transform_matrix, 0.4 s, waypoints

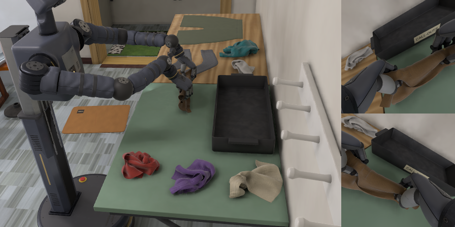R 567 222 82, -14 22 -97, 99 2 -14, 0, tips 18 46 120, 20 64 125, 4 56 123, -13 53 120, -28 59 109. L 568 364 81, -13 -21 -97, -99 -3 14, 0, tips 17 -45 121, 26 -57 125, 5 -57 125, -12 -57 120, -28 -56 108. Base. Camera 801 -1345 1019, -16 82 -55, 99 15 -6
right matrix: 0.008 0.990 -0.140 0.567 0.976 0.022 0.215 0.222 0.216 -0.138 -0.967 0.082; gripper: 0.000; thumb: 0.018 0.046 0.120; index: 0.020 0.064 0.125; middle: 0.004 0.056 0.123; ring: -0.013 0.053 0.120; little: -0.028 0.059 0.109
left matrix: 0.054 -0.990 -0.133 0.568 -0.978 -0.025 -0.206 0.364 0.200 0.141 -0.970 0.081; gripper: 0.000; thumb: 0.017 -0.045 0.121; index: 0.026 -0.057 0.125; middle: 0.005 -0.057 0.125; ring: -0.012 -0.057 0.120; little: -0.028 -0.056 0.108
base: 0.000 0.000 0.000

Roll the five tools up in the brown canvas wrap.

right matrix: 0.016 0.987 -0.162 0.536 0.978 0.018 0.210 0.219 0.210 -0.162 -0.964 0.069; thumb: 0.020 0.071 0.106; index: 0.020 0.041 0.117; middle: 0.004 0.051 0.121; ring: -0.012 0.052 0.119
left matrix: 0.057 -0.987 -0.150 0.536 -0.977 -0.024 -0.212 0.365 0.206 0.158 -0.966 0.069; thumb: 0.020 -0.073 0.105; index: 0.020 -0.039 0.116; middle: 0.005 -0.047 0.120; ring: -0.012 -0.056 0.120
